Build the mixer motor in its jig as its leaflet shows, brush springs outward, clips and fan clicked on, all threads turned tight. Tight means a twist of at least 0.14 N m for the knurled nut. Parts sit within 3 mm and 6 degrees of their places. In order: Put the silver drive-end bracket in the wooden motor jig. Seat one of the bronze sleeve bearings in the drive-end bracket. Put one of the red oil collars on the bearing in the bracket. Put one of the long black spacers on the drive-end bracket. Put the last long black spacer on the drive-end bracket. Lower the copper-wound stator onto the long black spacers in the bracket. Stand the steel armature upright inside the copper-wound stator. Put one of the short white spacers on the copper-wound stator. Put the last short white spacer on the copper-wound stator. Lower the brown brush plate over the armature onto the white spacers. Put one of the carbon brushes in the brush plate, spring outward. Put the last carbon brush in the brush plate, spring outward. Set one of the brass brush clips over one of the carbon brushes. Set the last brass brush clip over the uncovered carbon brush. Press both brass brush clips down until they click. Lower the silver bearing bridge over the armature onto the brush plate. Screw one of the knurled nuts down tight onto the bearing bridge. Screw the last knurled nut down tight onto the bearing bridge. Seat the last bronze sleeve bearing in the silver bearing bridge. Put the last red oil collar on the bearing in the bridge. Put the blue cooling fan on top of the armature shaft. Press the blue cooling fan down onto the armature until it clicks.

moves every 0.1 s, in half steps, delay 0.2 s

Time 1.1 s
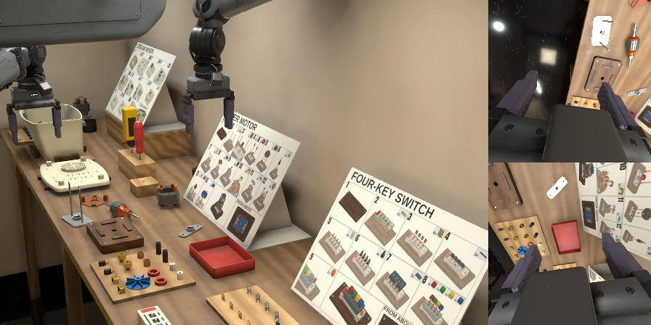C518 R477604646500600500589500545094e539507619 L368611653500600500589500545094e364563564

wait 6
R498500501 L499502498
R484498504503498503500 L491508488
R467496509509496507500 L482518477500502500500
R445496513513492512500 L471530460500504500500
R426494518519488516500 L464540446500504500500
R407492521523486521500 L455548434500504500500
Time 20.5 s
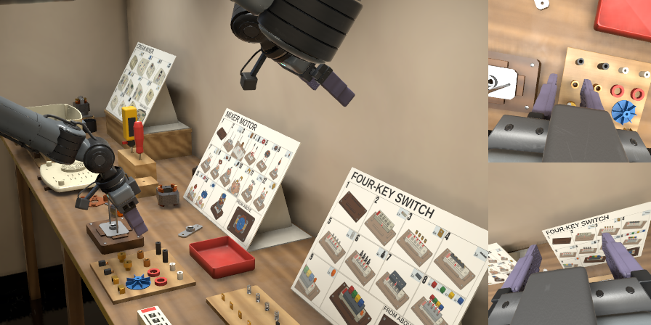C518 R538559546567565536541509409094e516515444 L436661617538590519545500411036e349560573

L504514494
hold
hold
L498500500
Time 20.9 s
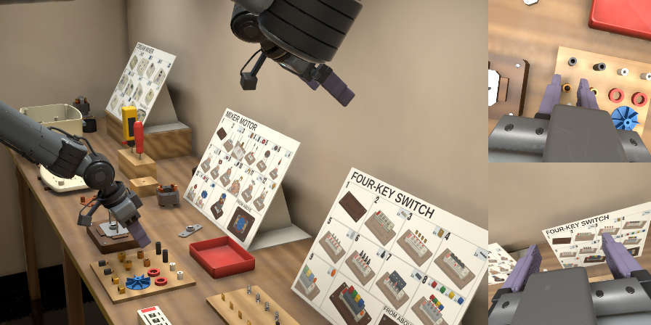C518 R538559546566565536541509409094e516515444 L438665616541589521545500411028e351561572

hold
hold
hold
L500512500
L502526500
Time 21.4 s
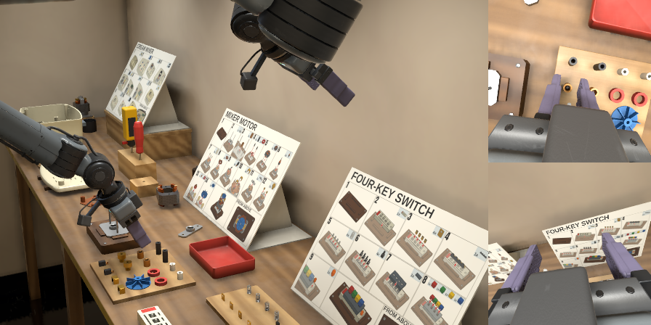C518 R538559546566565536541509409094e516515444 L438665616541589521545500411028e351561572

L502528500
L500522498
L500512498
hold
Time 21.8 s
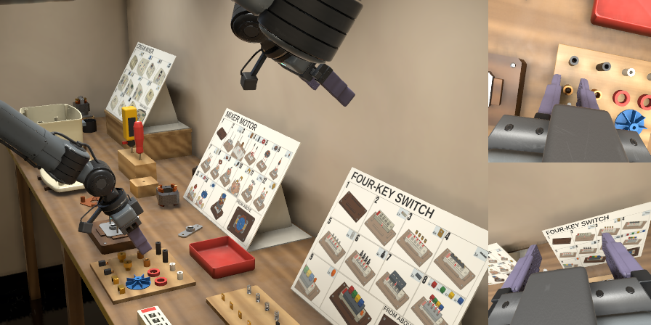C518 R538559546567565536541509409094e516515444 L438670615541589521545500411028e355561574

hold
L498500500500500500479
hold
hold
hold
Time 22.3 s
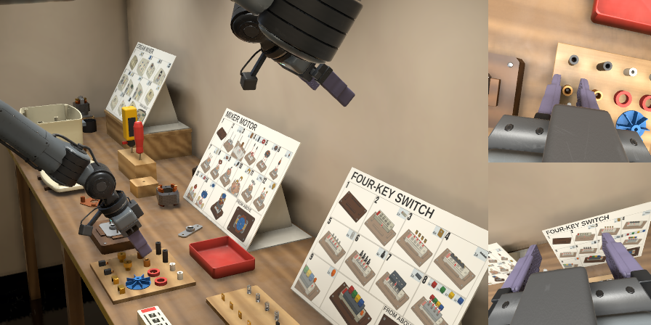C518 R538559546566565536541509409094e516515444 L438671615541589521545500410028e355561574

hold
hold
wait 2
L500486500
L498472502
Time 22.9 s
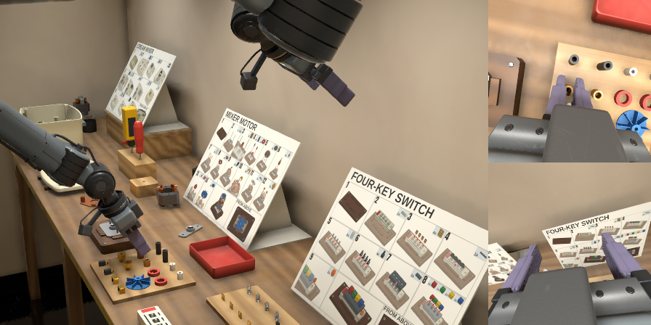C518 R538559546566565536541509409094e516515444 L438671615541589521545500411015e355561574

L484464509
L467464518
L444478531
L428492543
